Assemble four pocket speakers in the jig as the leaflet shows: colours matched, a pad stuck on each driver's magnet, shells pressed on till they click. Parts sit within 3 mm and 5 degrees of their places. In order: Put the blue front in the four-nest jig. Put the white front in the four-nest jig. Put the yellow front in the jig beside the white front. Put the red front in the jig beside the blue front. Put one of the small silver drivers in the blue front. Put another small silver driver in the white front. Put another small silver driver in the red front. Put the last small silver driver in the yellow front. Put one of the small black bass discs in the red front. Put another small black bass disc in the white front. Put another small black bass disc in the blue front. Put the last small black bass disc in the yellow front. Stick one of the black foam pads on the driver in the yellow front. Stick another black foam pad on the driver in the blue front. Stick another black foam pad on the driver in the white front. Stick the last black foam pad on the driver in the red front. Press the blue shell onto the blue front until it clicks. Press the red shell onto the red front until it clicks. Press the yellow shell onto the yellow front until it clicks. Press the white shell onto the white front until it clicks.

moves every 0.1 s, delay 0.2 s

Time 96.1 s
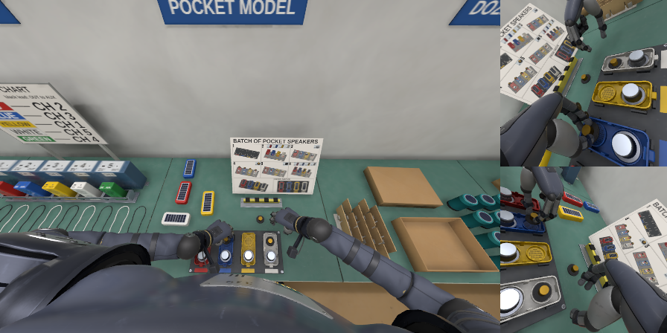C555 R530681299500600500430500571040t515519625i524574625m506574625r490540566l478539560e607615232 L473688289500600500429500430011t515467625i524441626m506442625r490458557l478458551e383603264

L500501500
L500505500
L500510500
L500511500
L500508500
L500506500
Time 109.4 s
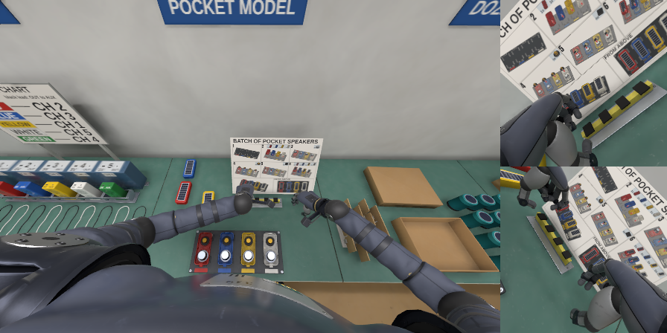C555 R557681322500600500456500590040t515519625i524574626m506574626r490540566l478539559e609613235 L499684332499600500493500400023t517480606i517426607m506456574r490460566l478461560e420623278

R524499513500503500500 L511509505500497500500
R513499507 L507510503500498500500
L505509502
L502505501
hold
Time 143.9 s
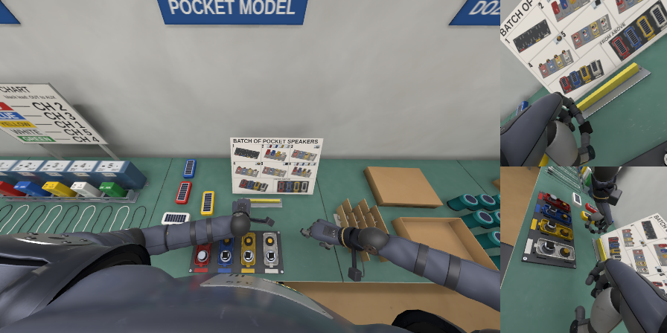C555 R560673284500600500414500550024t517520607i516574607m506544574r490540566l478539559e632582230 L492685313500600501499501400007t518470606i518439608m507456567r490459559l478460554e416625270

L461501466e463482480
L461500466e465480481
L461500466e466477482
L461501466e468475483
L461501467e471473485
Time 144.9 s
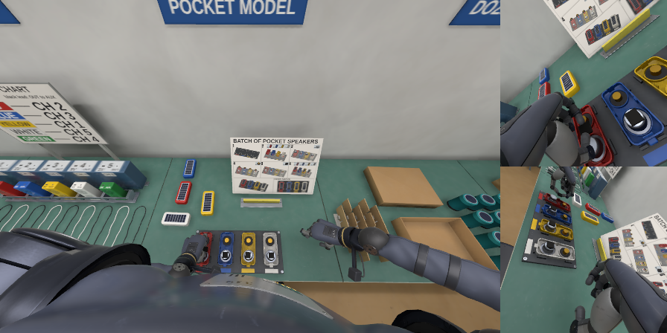C555 R560673284500600500414500551024t517520607i516574607m506544574r490540566l478539559e632582230 L451687276500600500499500400007t518470606i518439608m507456567r490459559l478460554e379601251

L498503498
hold
hold
L500504500
L500508499
L500508499
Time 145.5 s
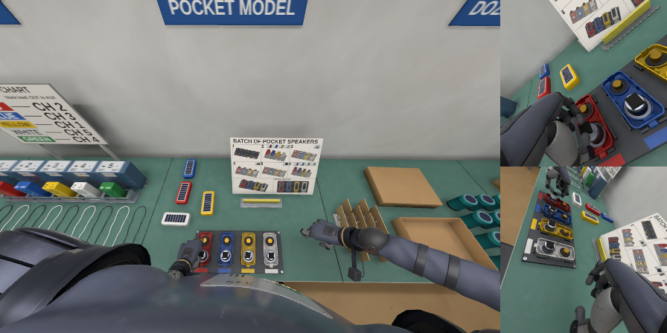C555 R560674284500600500414500551024t517520607i516574607m506544574r490540566l478539559e632582230 L449690275500600500499500400007t518470606i518439608m507456567r490459559l478460554e379601250

L500506500
L500504500
L500503500
hold
L500502500499501500500
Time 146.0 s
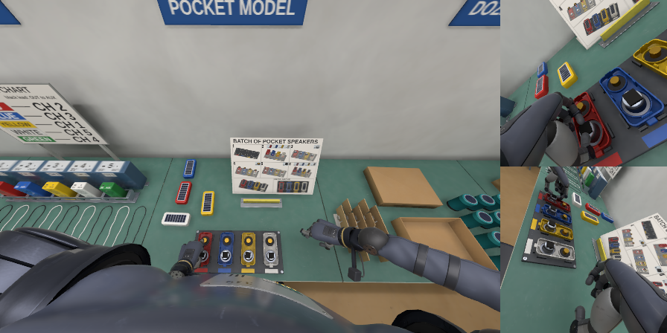C555 R560674284500600500414500550024t517520607i516574607m506544574r490540566l478539559e632582230 L449693274500600500499500400007t518470606i518439608m507456567r490459559l478460554e380602249

hold
L500501500500500500500
hold
hold
L500501500500499500500i500503499
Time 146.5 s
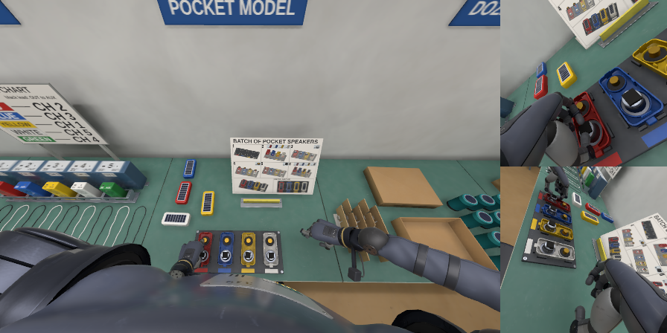C555 R560674284500600500414500551024t517520607i516574607m506544574r490540566l478539559e632582230 L449694274500600500499500400007t518470606i518439608m507456567r490459559l478460554e380602249

Lt500499500i500501500
Lt500501500i500499500
L499500500500501500500t500503500i500498500
L500497501t500505502i500496500
L500494503t500505501i500495500
L500494508t499508500i499490500m500500503r500500502l500500502
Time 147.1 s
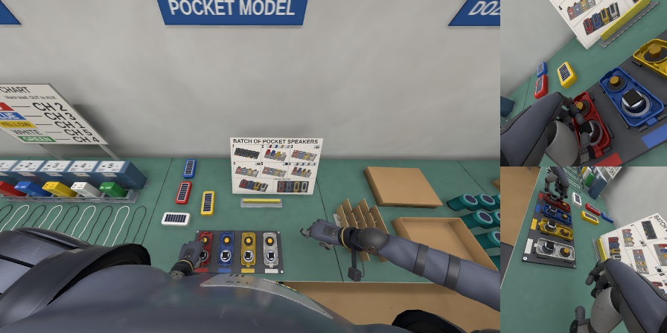C555 R560674284500600500414500550024t517520607i516574607m506544574r490540566l478539559e632582230 L449694275500600500499500400008t518471606i518438608m507456567r490459559l478460554e380602249

L500497513t499505499m500500505
L501500512i498494500m500500506
L501502508t500501500i499498500r500500502l500500502
L500504504m500500503
L500506501r500500502
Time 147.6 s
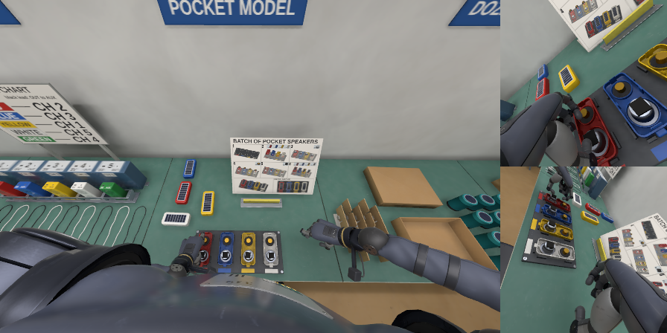C555 R560673284500600500414500550024t517520607i516574607m506544574r490540566l478539559e632582230 L449692279500600500498500400022t517479606i517427608m507456572r490459561l478460556e379601251

Lr500500502l500500502
hold
Lr500500502
Lr500501502l501501501
hold
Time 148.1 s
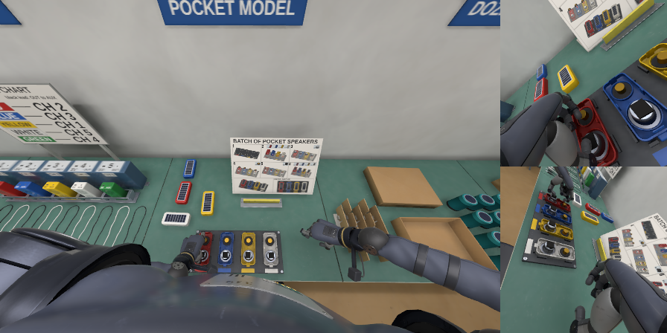C555 R560674284500600500414500551024t517520607i516574607m506544574r490540566l478539559e632582230 L449693280500600500498500400022t516479605i517427608m507456574r490459564l478460558e380602251

Rt500499504i500503506m500500505 Lt501501502
Rt502491513i501513515m499505523
Rt500479517i503524517m498528544
Rt499472511i504526509m498551543 L499503500
Rt500479504i505514502m498551526 Lt501502502
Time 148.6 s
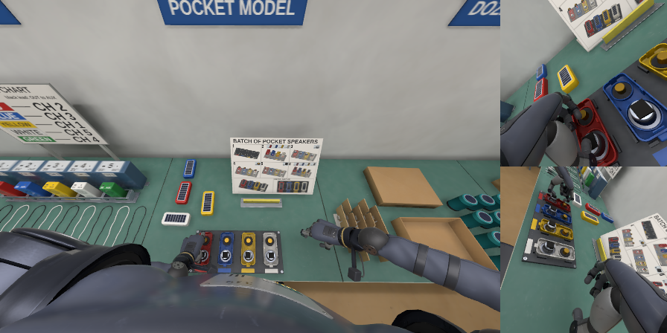C555 R560674284500600500414500550044t518511620i517589623m505549600r490540566l478539559e632582230 L449693280500600500498500400022t516479606i517427608m507456574r490460566l479461559e380602251

Rt498488499i505507499m503537507
Rm503518500
hold
Lt501502503
Rt500499500
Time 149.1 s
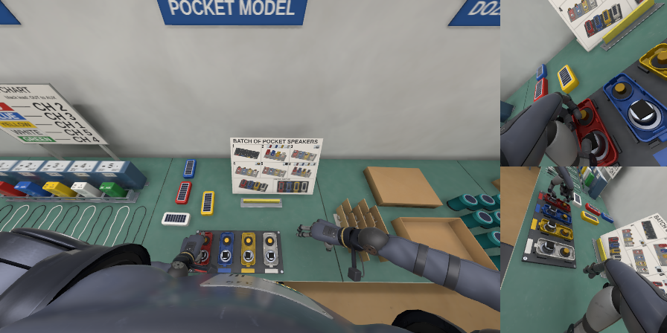C555 R560674284500600500414500550096t515488623i523606624m506606625r490540566l478539559e632582230 L449693280500600500498500400023t516479606i517427608m507456574r490460566l479461559e379602251

hold
R498500500t500509501i500496501m500495500 L499502500
R490501499500498500500t500512501i500488501m500488500 L499493500
R480503497500496500500t500513501i500487501m500487500 L498482502500499500500
R471504496500494500500t500513500i500488500m500488500 L495471512500494500500t500500499e491487508
R464505494500493500500t500513500i500489500m500488500 L492465524501489500500t499499498e491486512
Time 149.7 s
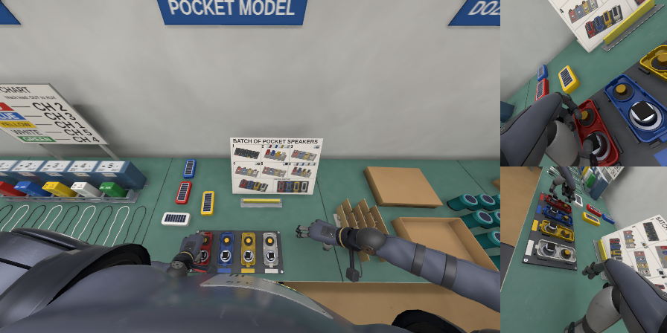C555 R557674284500600500413500549085t515497624i523597626m507598625r490540566l478539559e631583231 L449690280500600500499500400024t517481609i517427608m507456574r490460566l479461559e379601251

R459506494500492500500t500511500i500489500m500488500 L489467534501486500500
R457507494500492500500t500505500i500496500m500495500 L487472538500484500500
R456507494500491500500t500503500i500496500m500496500 L486474540500482500500
R456507493500491500500t500503500i500499500r500500499 L486474540500482500500
R456507493500491500500t500501500i500498500r500501500 L486475540500483500500
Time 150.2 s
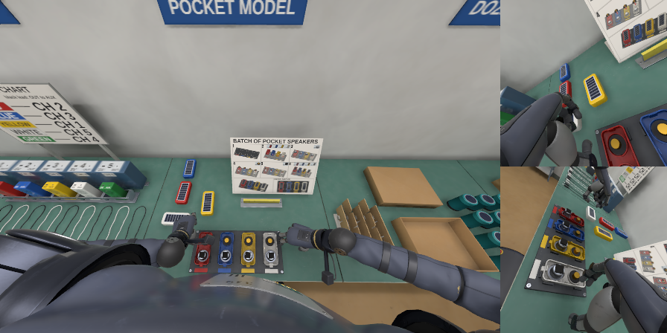C555 R534677280500600500406500534056t515512624i523583626m507583625r490540566l478539559e622599238 L443672298500600500526500403023t516480607i517427608m507456574r490460566l479461559e375594258

R456507492500491500500t500503500i500498500m500498500 L486475540500483501500
R457507493500491500500t500499500i500499500m500499500r500500501 L486475540500482501500e504499518
R458507493500492500500t500499500 L486475540500482500500
R459508494500492500500 L486476539500483500500
R463509494500493501500 L488478536500484500500
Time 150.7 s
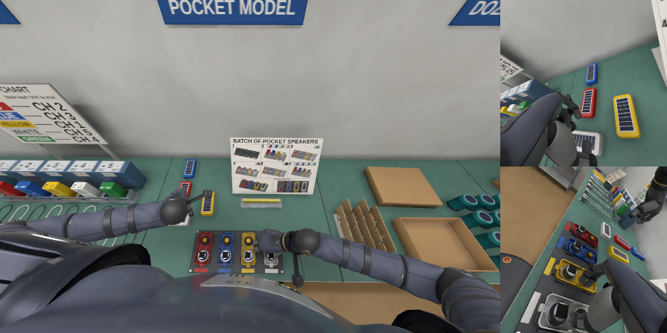C555 R511681276501600500402501518052t515514624i523580626m507580625r490540566l478539559e606612247 L435659319500600500556500417023t516480607i517427608m507456574r490460566l479461559e376592267

R472510495500495501500 L490482529500487500500
R481510496500496500500 L493486521500491501500
R491506499 L497492511500495501500
hold
hold
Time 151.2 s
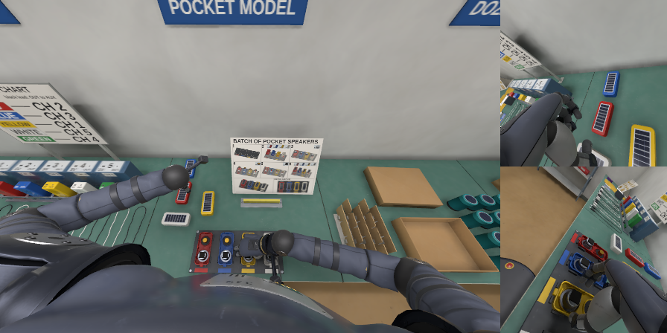C555 R497686274500600500400500509052t515513624i523580626m507580625r490540567l478539559e596618252 L430650333500600500572500430023t516480607i517427608m507456574r490460566l479461559e379594272

R500500499
R500501499t500504500i500496500m500496500
R500507499t500505500i500495500m500495500
R501513499500500501500i500495500m500495500
R501514499t500504500i500495500m500495500
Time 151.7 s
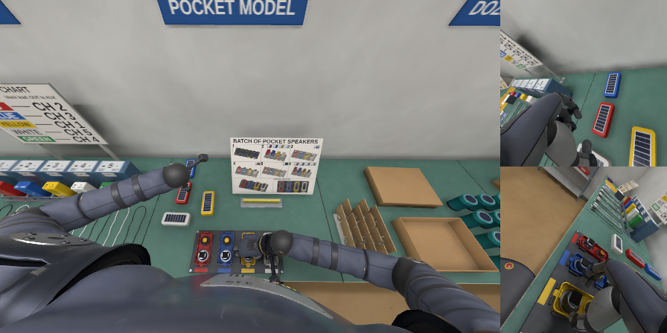C555 R497687274500600500400500509048t515515624i523578626m507578625r490540566l478539559e595618252 L430650333500600500572500431023t516480607i517427608m507456574r490460566l479461559e380594273

R501511499t500504500i500494500m500495500
R500506500t500504500i500494500m500495500
Rt500504500i500494500m500495500
Rt500504500i500494500m500495500
Rt500504500i500494500m500495500
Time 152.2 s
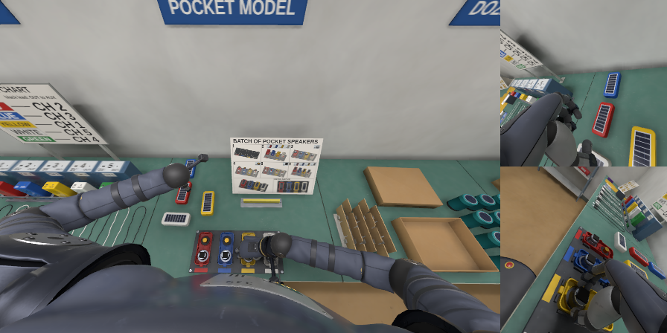C555 R497692274499600500400499509034t515521624i523570626m506570625r490540567l478539559e594619251 L430650333500600500572500431023t516480607i517427608m507456574r490460566l479461559e380594273

Rt500502499i500498499m500499499r500500499 L500500500
Rt500506499i500497499m500498499r500500498l501501499
Rt501511497i499495498m500496498r500500497l501500497
Rt501512497i499493498m499494498r500500497l501501497
Rt501512497i499492498m499492498r500500497
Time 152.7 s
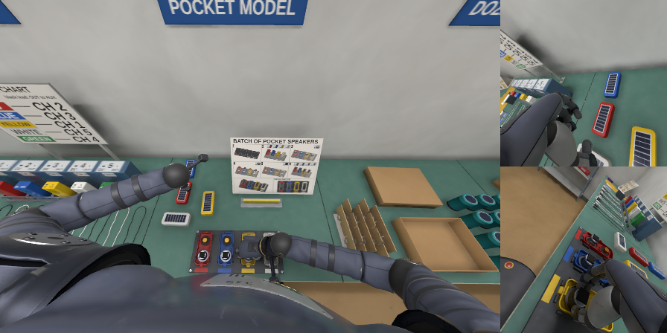C555 R497692274499600500400499509027t515525624i524566625m507568625r490540565l479539558e594619251 L430650333500600500572500431023t516480607i517427608m507456574r490460566l479461559e380594273

Rr500500497l501500498
R500500500500498500500i499492498r500500497l500500498
R500500500500495500500r500500497l500500498
R501500500501494500500r500501497l500500498
R501500500500495500500
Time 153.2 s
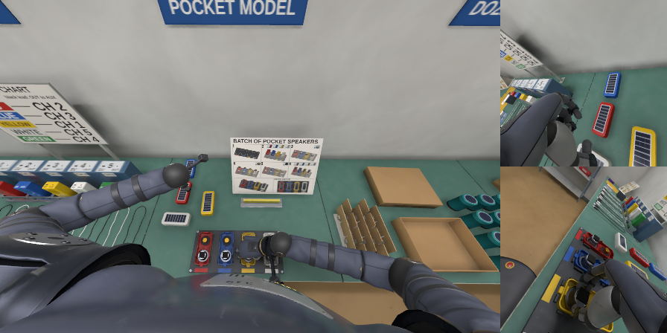C555 R497692274499600500400499506025t516526624i524565625m506567625r490540560l479540554e594619253 L430650333500600500572500431023t516480607i517427608m507456574r490460566l479461559e380594273

Rt500512497r500501498l500501498
R500500500500499500500
hold
Rr500501498l500501499
Rt500509498i499495499m500495498r500501499
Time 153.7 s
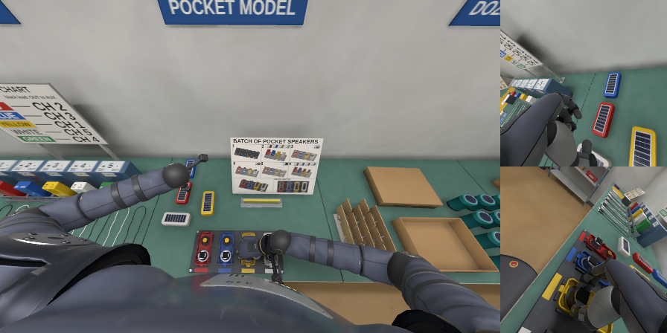C555 R497692274499600500400499501025t516526624i524565625m506567625r490541558l478541552e594618255 L430650333500600500572500431023t516480607i517427608m507456574r490460566l479461559e380594273

R500500500500499500500t500503500i500498500m500498500
R500500500500498500500t500499500i500501500m500501500r500499501l500499501
R501500500500497500500t500498500i500502500m500502500
R501499500t500497500i500503500m500503500
R500499500500498500500t500496500i500504500m500504500
R500497500500498500500t500489500i500513500m500512500r500500503l500500503
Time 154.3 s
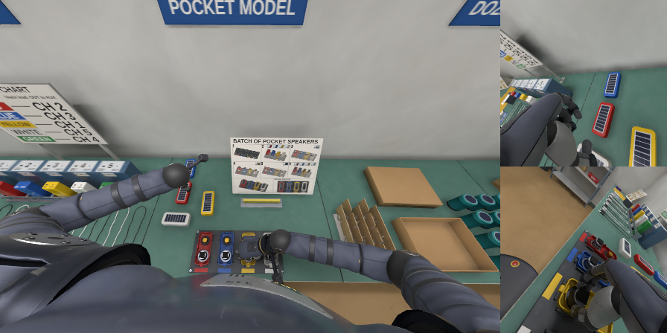C555 R497692274499600500400499499028t516524624i524567626m506568625r490541557l478540552e594617256 L430650333500600500572500431023t516480607i517427608m507456574r490460566l479461559e380594273

R502487500t499491500i500511500m500510500r500499504
R506476501l501499502
R520470505r499501504l501498503
R535468508r500500504l501499503
R544471509r500501503l501499503
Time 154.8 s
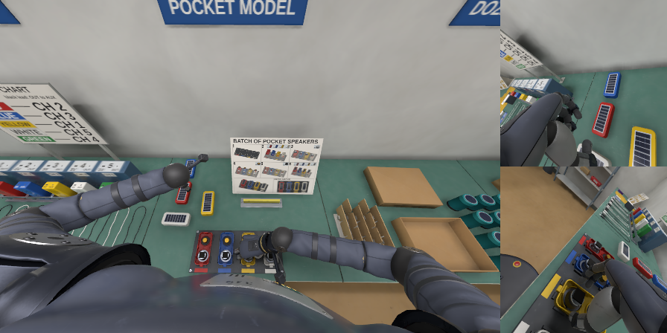C555 R499685274499600500400499496051t515514624i524580626m506580626r490540561l478540555e599613257 L430650333500600500572500431023t516480607i517427608m507456574r490460566l479461559e380594273

R548474510499501500500r500500502e539464497
R549475510r500500502l500500502
R549476511500501499500
R548476511500501499500
R548476511
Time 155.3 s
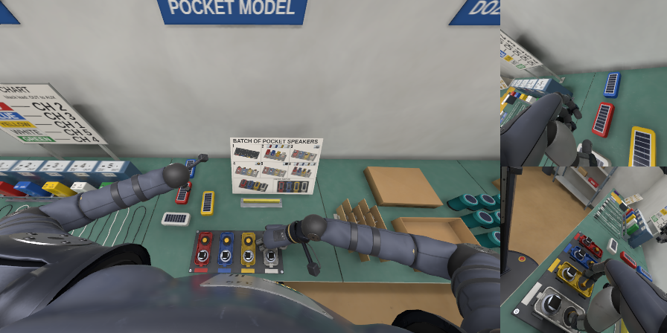C555 R521671279499600500400499497052t515513624i524580626m506580626r490540565l479538559e616598255 L430650333500600500572500431023t516480607i517427608m507456574r490460566l479461559e379594273

R549476510499501500500
R549476511
R548477511
R545478510500501500500
R537482508
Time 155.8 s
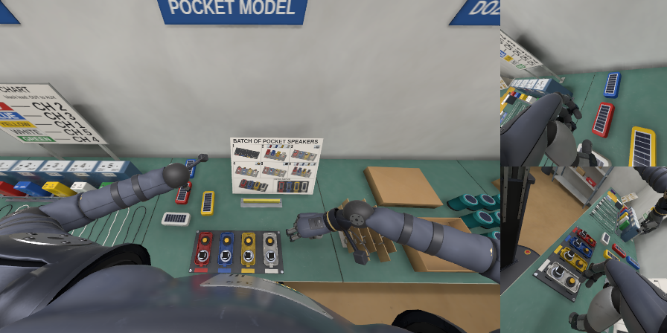C555 R548658285500600500400500499052t515513624i524580626m506580626r490540566l479539560e630579244 L430650333500600500572500431023t516480607i517427608m507456574r490460566l479461559e380594273

R527487506
R514493503
hold
hold
hold
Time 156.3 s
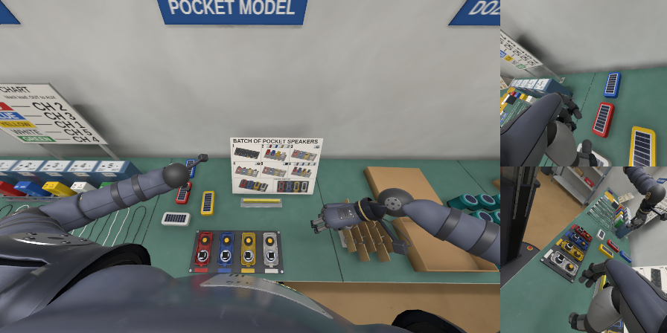C555 R565649289499600500400499500052t515513624i524580626m506580626r490540566l479539560e635570236 L430650333500600500572500431023t516480607i517427608m507456574r490460566l479461559e379594273

hold
R500504500e500502502 L500504500e499502501
R500511500e500509502 L500511500e499509501
R500517500e500517500 L500517500e499517500
R500523500e500522500 L500523500e500522499
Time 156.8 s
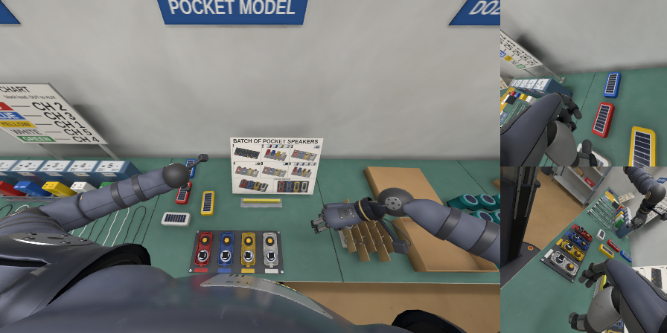C555 R565649289500600500400500500052t515513624i524580626m506580626r490540566l479539560e635571236 L430650333500600500572500431023t516480607i517427608m507456574r490460566l479461559e379595273

R500526500e499524501 L500526500e501523499
R500524500e499522501 L500523500e500521499
R500520500e500520500 L500520500e500520499
R500519500e500519500 L500519500e500519500
R500519499e500519500 L500520500e499519500
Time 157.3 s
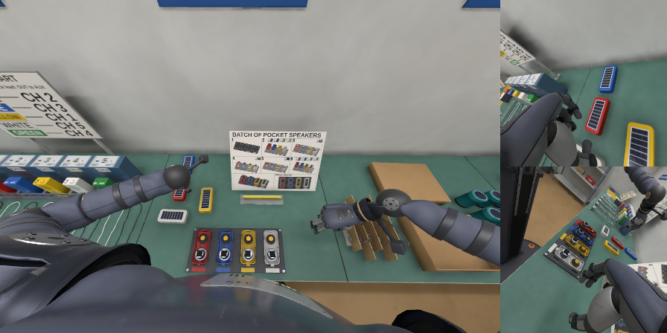C555 R565651289500600500400500500052t515513624i524580626m506580626r490540566l479539560e635571236 L430652333500600500572500431023t516480607i517427608m507456574r490460566l479461559e380595273

R500519500e500519500 L499519500e499519500
R500519500e500520500 L500519500e499520500
R500520500e500521500 L500520500e500520500
R500520500e500520500 L500520500e500520500
R500516500e501518500 L500516500e499519500
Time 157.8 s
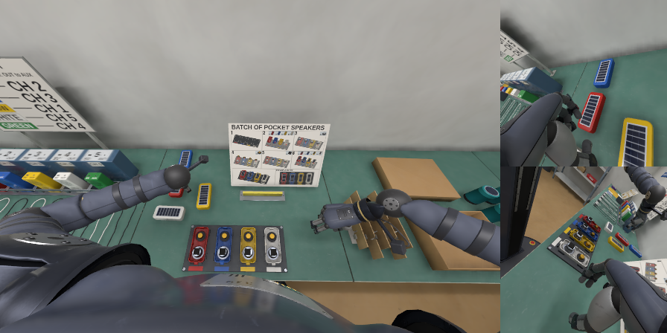C555 R565651289500600500400500500052t515513624i524580626m506580626r490540566l479539560e635572236 L430652333500600500572500431023t516480607i517427608m507456574r490460566l479461559e380596273

R500509500e501513499 L500509500e498513501
L500502500e499506500
hold
hold
hold
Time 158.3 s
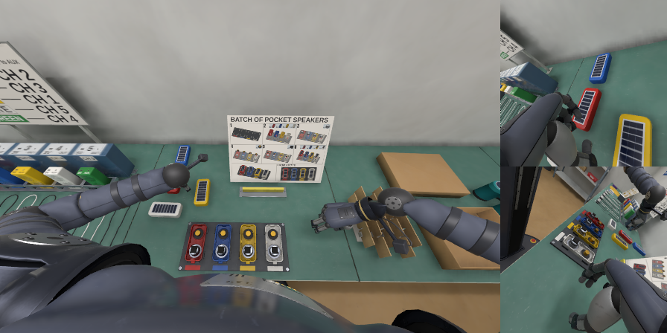C555 R565649289500600500400500500052t515513624i524580626m506580626r490540566l479539560e635570236 L430650333500600500572500431023t516480607i517427608m507456574r490460566l479461559e379594273

hold
Lt500500501i500499502
Lt501504508i500492510m499499511
Lt502515516i501480517m498486535
Lt500526515i505473513m499463547
Lt499526508i507478505m501443537
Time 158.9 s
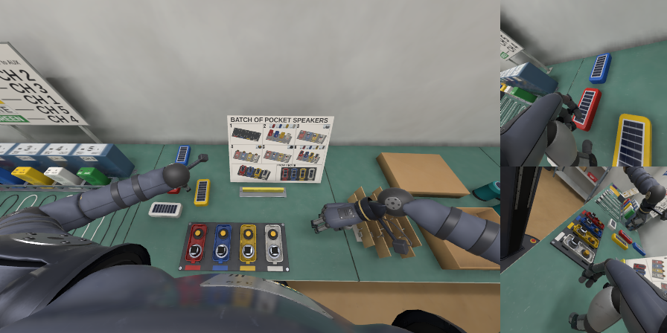C555 R565649289500600500400500500052t515513624i524580626m506580626r490540566l479539560e635570236 L430650333500600500572500431028t517482612i516421615m506457581r490460566l479461559e380594273

Lm501458517
Lt498507499m501473502
Lt499503499i501499500m500488499
hold
hold
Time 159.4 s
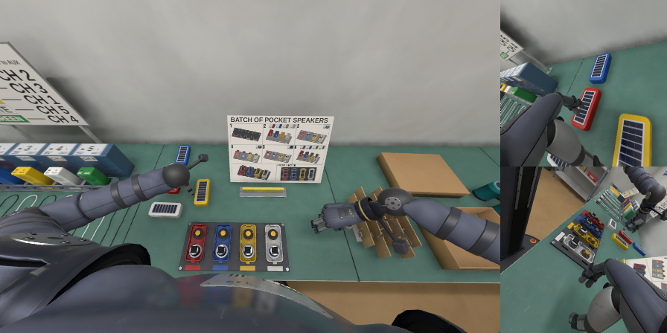C555 R565649289500600500400500500052t515513624i524580626m506580626r490540566l479539560e635570236 L430650333500600500572500431096t516511624i523395624m506401626r490460566l479461559e380594273

L497501509500496500500t500492501i500511501m500509500
L493501520500491500500t500490501m500511500
L489502531500487500500i500506500m500504500
L487503538500484500500t499498501m501500500
L486503542500482500500t499499500i501500500m500502500
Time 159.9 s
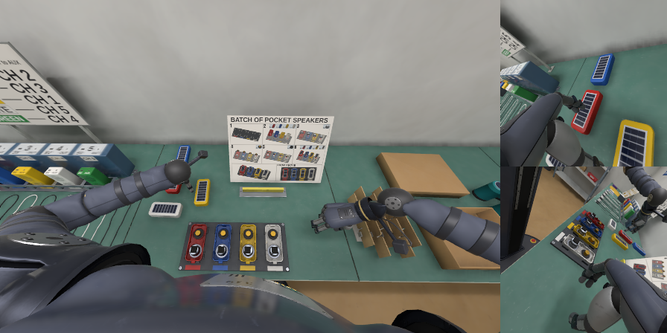C555 R565649289500600500400500500052t515513624i524580626m506580626r490540566l479539560e635570236 L429650337500600500576500435088t516506624i523404626m506401625r490460566l479461559e381596275

L485502543500481500500i500501500
L485502543501481500500e526506528
L485502543501481501500m500501500e527503530
L485502543501481501500e531501531
L485503543501481500500e534498532
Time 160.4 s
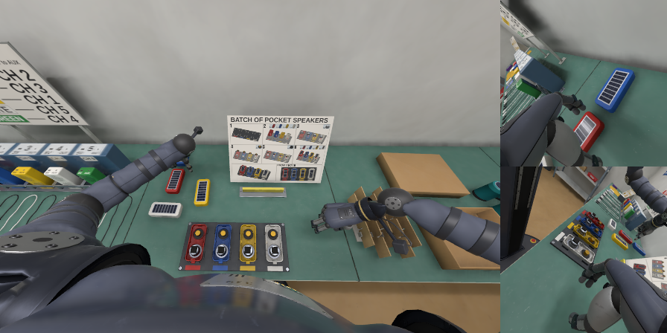C555 R565649289500600500400500500052t515513624i524580626m506580626r490540566l479539560e635570236 L421652359501600499593499464082t515502624i524404625m506404625r490460566l479461559e394602287

L485506543501481500500e537493534
L486511540501483501500e539490535
L490516529501488501500
L494518516501493501500
L497512506501497501500
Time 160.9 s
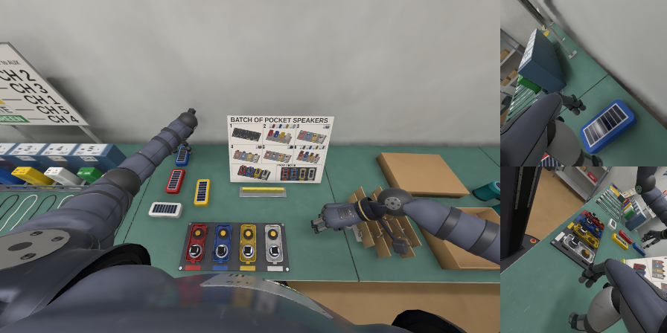C555 R565649289500600500400500500052t515513624i524580626m506580626r490540566l479539560e635570236 L413655382501600500600499498082t515502624i523405625m506405625r490460566l479461559e413599305

hold
hold
hold
L499508500t500495500i500505500m500504500
L499516500t500494500i500506500m500505500
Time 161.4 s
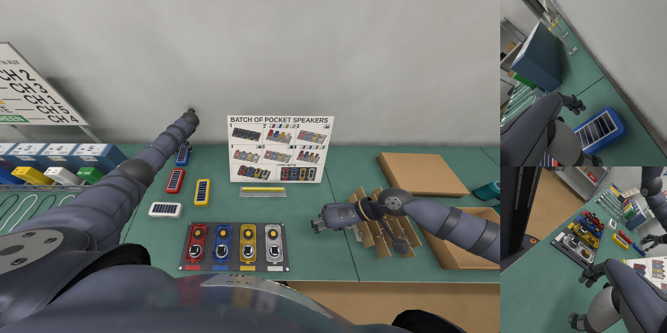C555 R565649289500600500400500500052t515513624i524580626m506580626r490540566l479539560e635570236 L411660386500600500600500504082t515502624i523405625m506405625r490460566l479461559e419598309

L500516500t500494500i500506500m500505500
L500512500t500494500i500506500m500505500
L500507500t500494500i500506500m500505500
Lt500495500i500506500m500505500
Lt500495500i500505500m500505500
